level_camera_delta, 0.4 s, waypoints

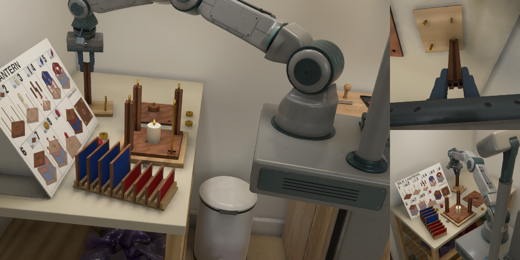R -323 475 1375, -4 97 25, -99 0 -15, 21. Base. Camera 619, 4 44 90, 100 -8 0

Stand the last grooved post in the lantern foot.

R500486500500499500479 B500500500
